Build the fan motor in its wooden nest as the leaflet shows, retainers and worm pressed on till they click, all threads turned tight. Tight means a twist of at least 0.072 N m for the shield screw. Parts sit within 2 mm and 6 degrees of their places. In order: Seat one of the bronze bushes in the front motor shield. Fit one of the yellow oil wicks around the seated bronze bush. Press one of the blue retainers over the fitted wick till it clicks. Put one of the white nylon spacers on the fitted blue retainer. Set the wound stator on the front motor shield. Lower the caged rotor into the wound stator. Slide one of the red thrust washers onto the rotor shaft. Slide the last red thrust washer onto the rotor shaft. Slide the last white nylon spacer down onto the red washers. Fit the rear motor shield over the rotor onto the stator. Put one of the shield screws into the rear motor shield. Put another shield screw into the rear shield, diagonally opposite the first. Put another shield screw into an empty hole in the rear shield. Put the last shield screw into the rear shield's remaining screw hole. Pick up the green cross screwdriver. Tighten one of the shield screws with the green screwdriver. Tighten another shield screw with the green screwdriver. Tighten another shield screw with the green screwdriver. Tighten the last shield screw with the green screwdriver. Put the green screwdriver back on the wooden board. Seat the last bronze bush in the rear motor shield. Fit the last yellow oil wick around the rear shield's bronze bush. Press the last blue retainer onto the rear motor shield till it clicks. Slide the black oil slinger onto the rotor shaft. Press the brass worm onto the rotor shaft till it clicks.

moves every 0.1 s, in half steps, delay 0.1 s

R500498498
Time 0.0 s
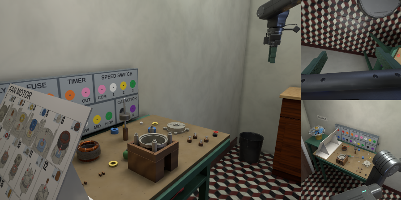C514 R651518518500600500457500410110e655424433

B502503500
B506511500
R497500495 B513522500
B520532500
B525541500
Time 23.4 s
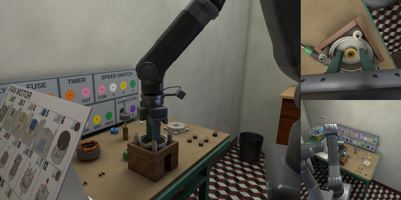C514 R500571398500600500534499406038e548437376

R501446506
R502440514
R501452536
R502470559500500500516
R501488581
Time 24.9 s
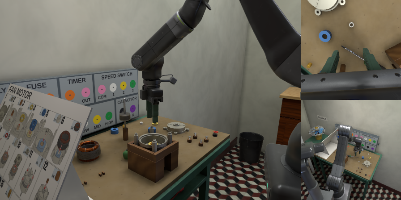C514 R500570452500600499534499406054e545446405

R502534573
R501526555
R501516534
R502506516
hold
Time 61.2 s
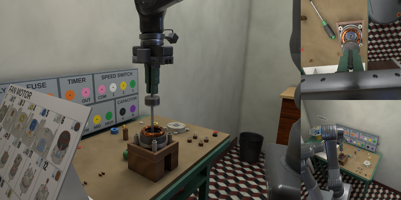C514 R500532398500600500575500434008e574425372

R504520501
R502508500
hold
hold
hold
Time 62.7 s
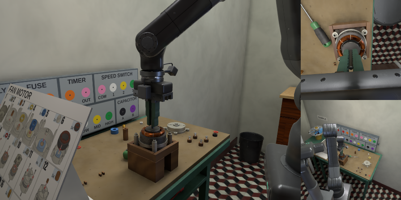C514 R500556398500600500575500434008e559430374

R502508500
R502500498
hold
hold
R502498500
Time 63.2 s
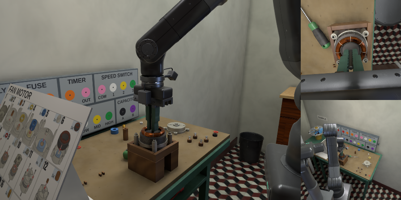C514 R500558398500600500575500434008e557431374

hold
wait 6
R502498500500500500514
hold
hold
hold
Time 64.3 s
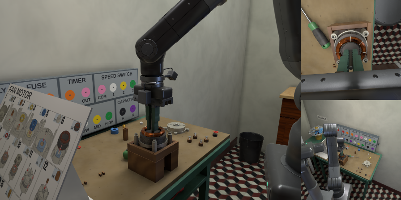C514 R500558398500600500575500434008e557431374

hold
hold
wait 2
R502484498
R502464498
R502438500
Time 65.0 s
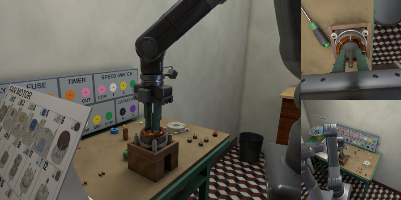C514 R500556398500600500575500434022e558431374

R504422503
R509430505
R517452512
R530484530
R546510547500500500516
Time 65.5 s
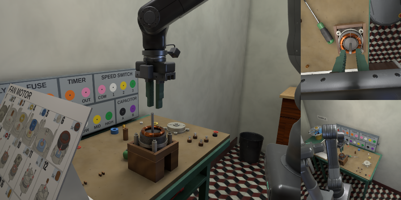C514 R502541400500600500575500434022e570426373

R563530561
R570538568
R573540570
R575540573
R575540573
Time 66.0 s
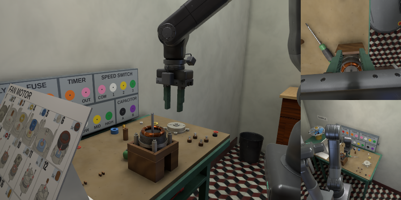C514 R519549417499600499575500434038e573425379

R573540572
R573540570
R575540571
R575542573
R573542572
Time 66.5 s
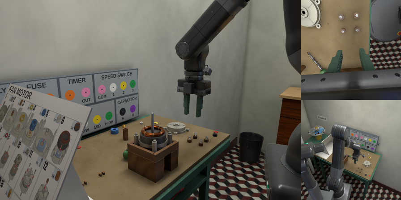C514 R539560436499600499575500434038e572427390

R573540572
R573540572
R573540572
R573540570
R570538568
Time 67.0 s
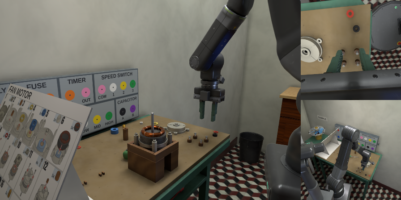C514 R558572455499600499575500434038e572433408

R563534561
R546526547
R531516528
R515506512
R504500503
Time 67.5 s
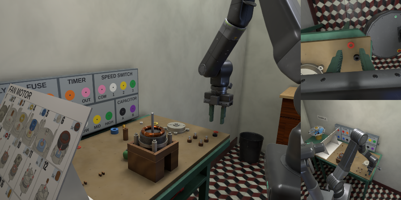C514 R571579468499600500575500434038e576439423

hold
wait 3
R499498496
hold
hold
hold
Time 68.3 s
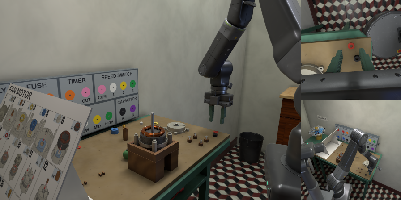C514 R571579468500600500575500434038e576440423

R501512496
R501526496
R499540496
R499546496
R500540498
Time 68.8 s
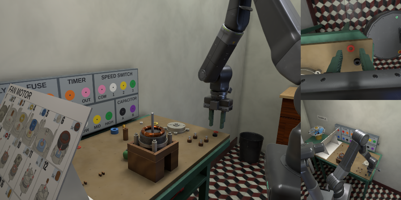C514 R571585468500600500575500434038e574443427

R500526498
R500512498
hold
hold
R500502498500500498462
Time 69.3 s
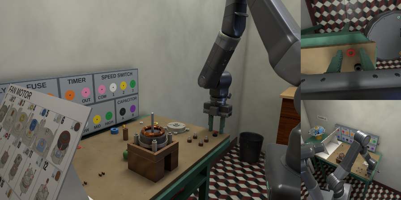C514 R571590468500600500575500434038e571447431

hold
R500502498500500500500
hold
hold
hold
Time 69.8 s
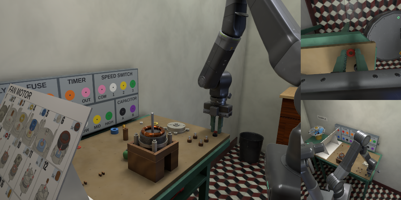C514 R571590468500600500575500434019e571447431

hold
hold
R500484498
R497468496
R484452482
R470448466
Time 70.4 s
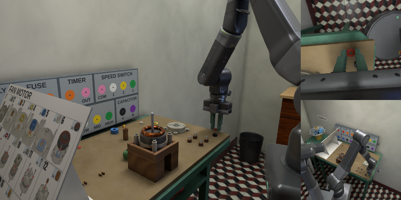C514 R570586467500600500575500434019e572445429

R452448449
R440452437
R434452433
R433454430
R433454430
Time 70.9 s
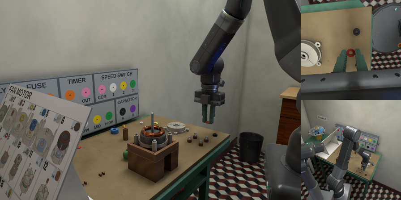C514 R556573453500600501575500434019e570435411

R433454430
R432454432
R432454432
R430454432
R431454430
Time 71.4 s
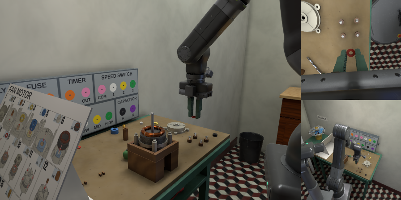C514 R537561435501600501575500434019e571428392

R433454430
R432454432
R432454432
R432454434
R432454432
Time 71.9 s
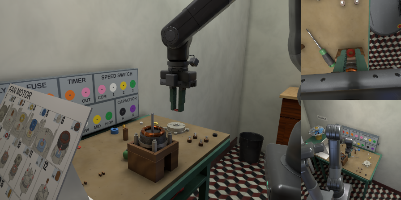C514 R519549416500600500575500434019e573425380

R432456432
R438458437
R445462444
R459472458
R475482473
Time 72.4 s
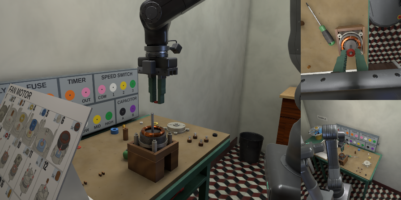C514 R502538400500600500575500434019e572425373

R489492489
hold
R502498500
R502498500
hold
hold
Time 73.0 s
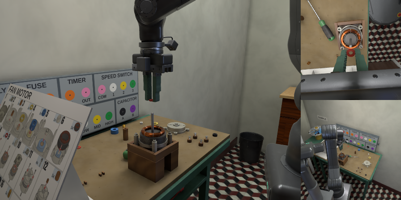C514 R500536397500600500575500434019e572425372

R502500502
R504500503
R504500503
hold
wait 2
R502514498
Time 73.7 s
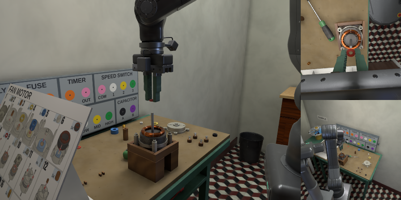C514 R500536398500600500575500434019e572425372

R502530498
R502538500
R502538500
R502530500
R502520500
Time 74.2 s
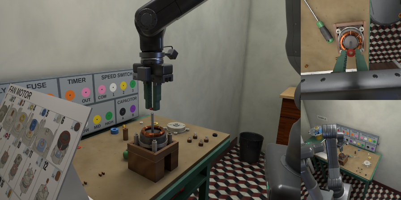C514 R500544398500600500575500434019e567427373

R502508500
hold
hold
R502512500
R502526500
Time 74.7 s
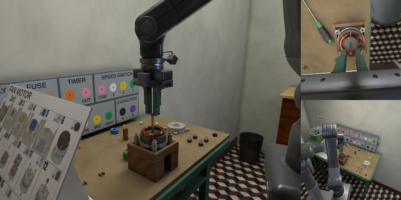C514 R500546398500600500575500434019e566428373

R502538500
R502542500
R502544498
R502542498
R502532500
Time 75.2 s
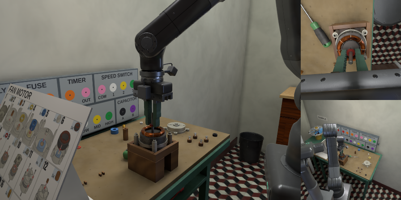C514 R500556398500600500575500434019e559430374

R502520500
hold
hold
R502500500
hold
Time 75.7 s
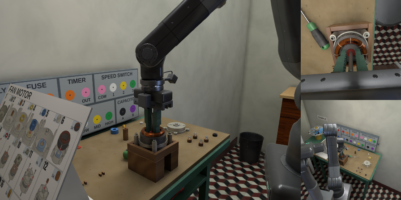C514 R500561398500600500575500434019e555432374

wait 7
R502498500500500500510
R502498500500500500505
hold
hold
hold
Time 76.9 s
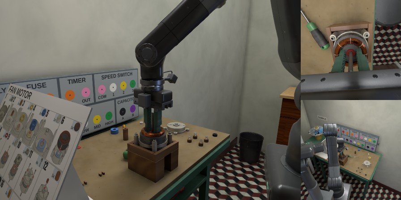C514 R500561398500600500575500434024e555432374

hold
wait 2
R502484500
R502464500
R502436498
R500416500
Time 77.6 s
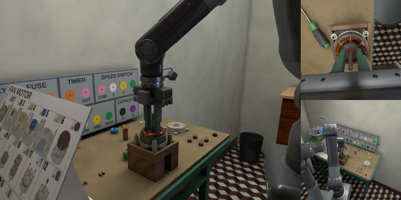C514 R500557398500600500575500434024e558431374

R496416501
R487432508
R465458520
R441478531500500500514
R420492540
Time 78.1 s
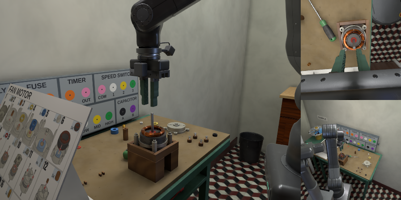C514 R496539400500600500575500434024e567427373

R409496546
R405496550
R405496550
R405496550
R405496548
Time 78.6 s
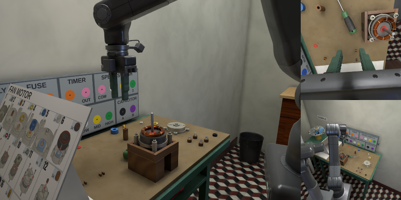C514 R472538412501600500575499434038e548437380

R405496548
R405496548
R405498548
R407502548
R418520543
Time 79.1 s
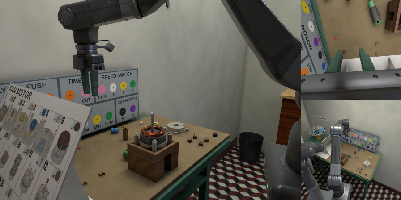C514 R446537425501600500575499434038e527455388

R433542533
R457570520
R478590511
R493602505
R500606502
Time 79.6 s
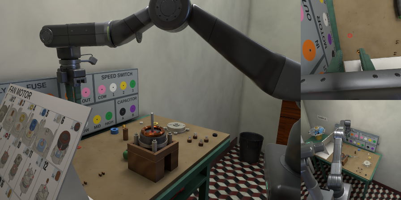C514 R430551433501600500575499434038e512477393

R502602500
R502590500
R502566500
R502542500
R502518500
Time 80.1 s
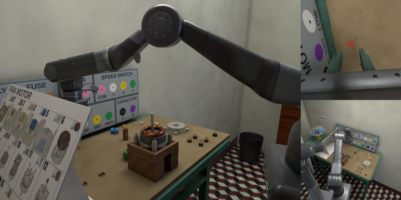C514 R430577433501600500575499434038e508487395

hold
hold
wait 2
R504496499
hold
hold
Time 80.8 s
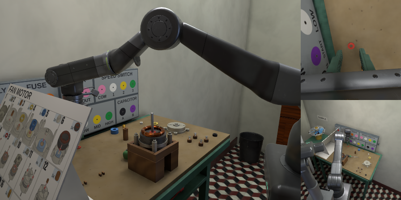C514 R430579433500600500575500434038e508487395

hold
R502510500
R500524500
R500540500
R500548498
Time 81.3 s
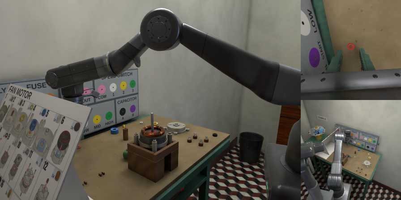C514 R430581433500600500575500434038e507489395

R502540498
R502528500
R502512500502502502500
hold
R502500498500500500500
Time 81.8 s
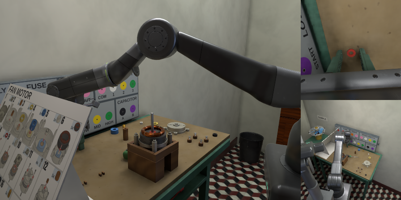C514 R430590433500600500575500433038e506493395

R502502500500500500463
R502500500500500500500
hold
hold
R502500500
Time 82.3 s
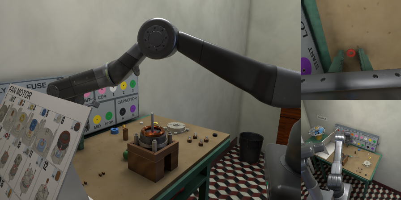C514 R430590433500600500575500433021e506493395

hold
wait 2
R502484500
R502464500
R502436500
R504414499
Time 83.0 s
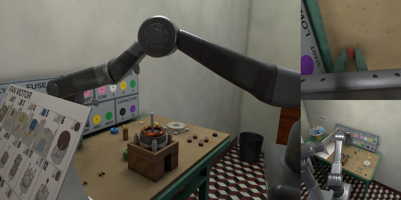C514 R429587433500600500575501433019e506491395

R502400498
R502394498
R502394500
R502392500
R508394497
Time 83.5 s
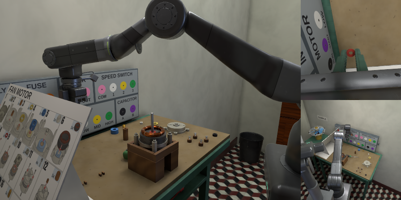C514 R430562433499600501575501433019e511480393

R517398492
R535416482
R554436473
R575462464
R589482455
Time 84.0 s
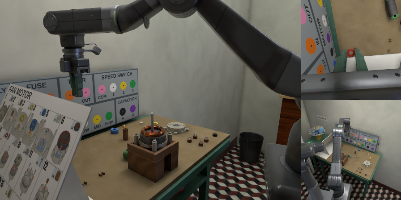C514 R436538429499600501575501433019e520464390

R595494452
R597496452
R597498452
R597498452
R597498452
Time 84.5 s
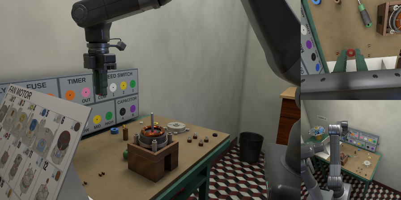C514 R461536417499600501574501433019e540442382

R597498452
R595498452
R595498454
R590500458
R580500460
